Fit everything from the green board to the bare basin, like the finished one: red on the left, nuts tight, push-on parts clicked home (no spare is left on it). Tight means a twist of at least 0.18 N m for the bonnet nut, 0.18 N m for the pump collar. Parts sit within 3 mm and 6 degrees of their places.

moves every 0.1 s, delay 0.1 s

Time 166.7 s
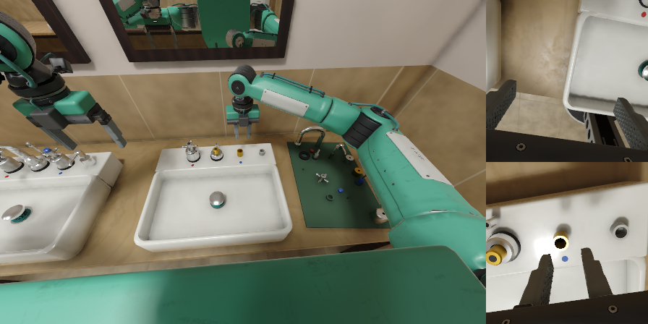C550 R504606374500600501599500511032e590568338 L410569325500600499600500507110e344544266

R557504505e543500485
R557505505499501500500
R557505506
R557505505
R557505506
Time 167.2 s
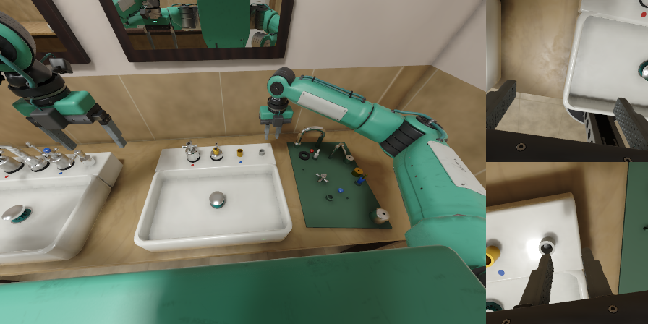C550 R533609377500600500599501510032e612569328 L410569325500600499600500507110e344544266

R556505506
R557505506e531498478
R557504505e529496478
R557504505e527495478
R557505505500501499500
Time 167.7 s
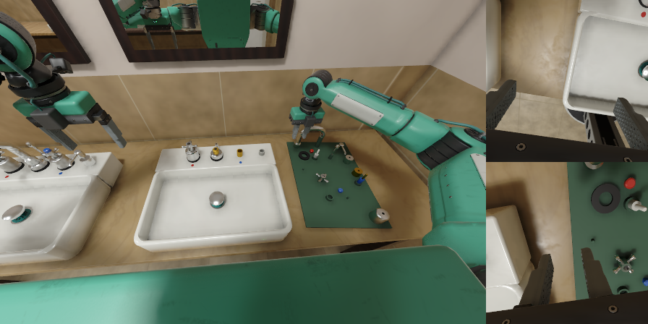C550 R563612381500600500599501510032e629567316 L410569325500600499600500507110e344544266

R556505505
R556505505
R556506506
R556508506
R553511505
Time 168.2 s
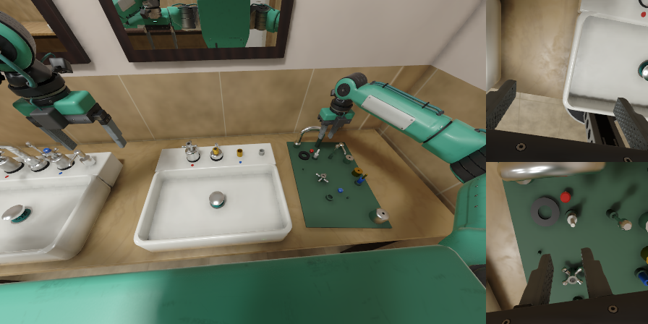C550 R592616385500600500600500509032e640567305 L410569325500600499600500507110e344544266

R548514504e510498487
R538516503
R524514501
R510511500
hold
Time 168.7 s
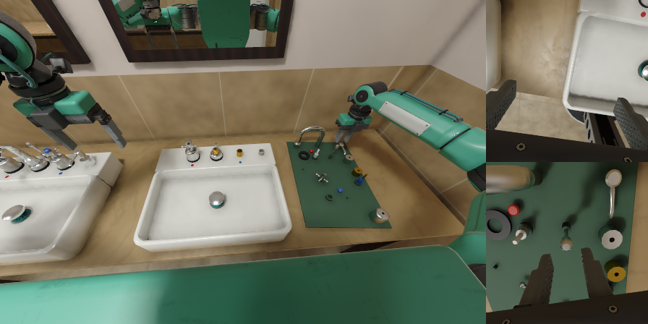C550 R608623387500600499600500509032e643567300 L410569325500600499600500507110e343544266

hold
R499499499
hold
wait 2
R498499499
hold
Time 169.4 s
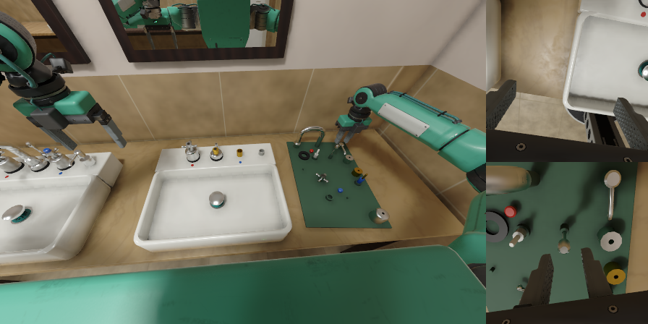C550 R608624387500600500600500509032e643567300 L410569325500600499600500507110e344544266

hold
hold
R499504500
R499510501501501500500
R499517500
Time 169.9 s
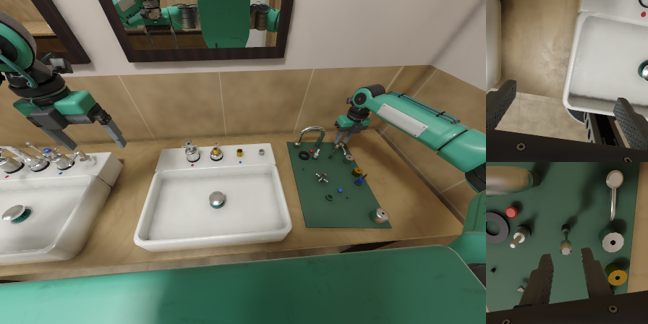C550 R608626388500600500600500509032e643568300 L410569325500600499600500507110e344544266

R500520499
R500517499
R500512499
hold
R500501499
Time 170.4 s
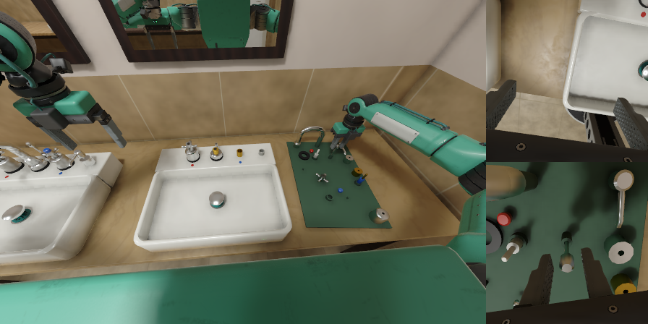C550 R607634388500600500600500509032e642571300 L410569325500600499600500507110e344544266

hold
R500499499500500500468
hold
hold
hold
R500496499
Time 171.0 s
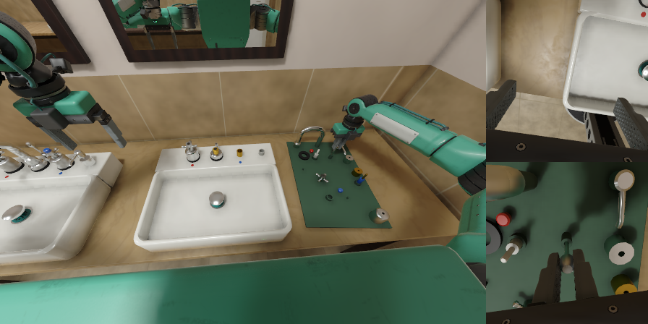C550 R608634388500600500600500509014e642571300 L410569325500600499600500507110e344544266

R500491499
R500484499
R499478499
R499478499
R500483499
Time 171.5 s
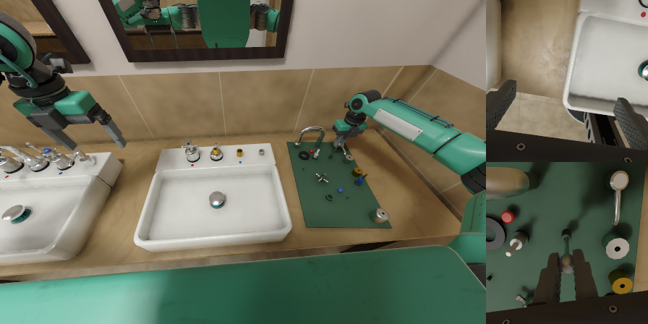C550 R607627388500600500600500509014e643569300 L410569325500600499600500507110e344544266

R500490499
R500495499
hold
hold
hold
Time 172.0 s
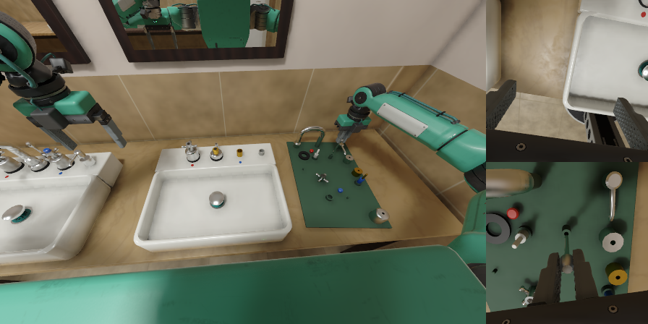C550 R608624388500600500600500509014e643568300 L410569325500600499600500507110e344544266

R499490499
R495481499
R478477498
R459479497e489495516
R446484497e485496520
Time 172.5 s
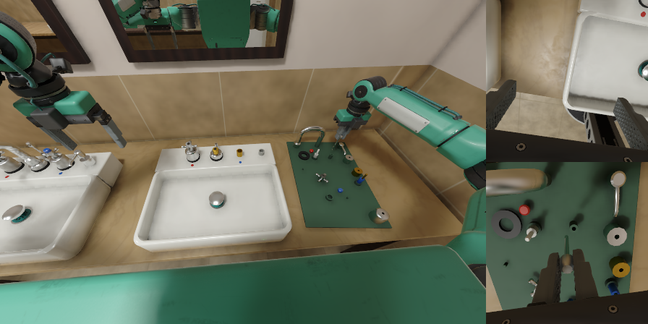C550 R599616387500600500600500509014e641566303 L410569325500600499600500507110e343544266

R443488497
R443490497
R443489497500500501500
R443489497
R444490497e472500526
